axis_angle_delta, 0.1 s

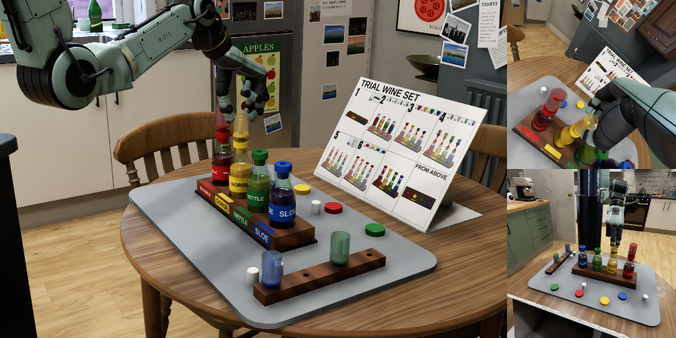R 601 -214 245, 0 0 -100, 76 -65 0, 33, tips 18 29 148, 30 81 150, 7 82 150, -14 52 67. Base. Camera -603 -532 576, 91 22 -35, 23 -97 0

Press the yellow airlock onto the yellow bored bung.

position: -0.8 -0.7 1.7; rotation: 0.28 0.86 0.42 0.1; gripper: 5.1; thumb: 0.1 -1.0 0.0; index: 0.0 1.0 -0.1; middle: 0.1 1.1 -0.1; ring: 0.0 -0.1 0.6
base: 0.0 0.0 0.0
